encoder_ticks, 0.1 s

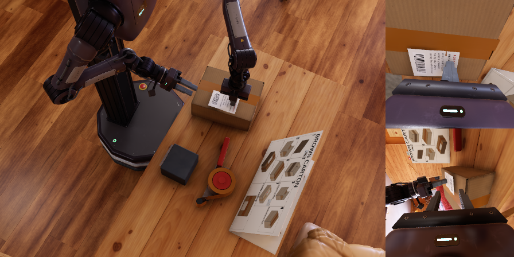R joints -31 28 -53 119 53 -8 -88, 346 -89 157, 92 7 -38, -38 -3 -93, 45. L joints 75 -3 -101 53 -70 -4 61, 515 -58 118, 1 -7 -100, 100 7 0, 0. Torso joints 844. Base. Camera 665 -877 1624, -16 39 -91, 93 38 0
1698,2364,1441,3406,2655,1956,1052,45,2905,2011,900,2655,1257,2002,2737,0,844,0,0,2048

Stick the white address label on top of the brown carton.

1666,2411,1445,3449,2658,1948,1054,54,2902,2010,898,2651,1260,2002,2735,0,844,0,0,2048
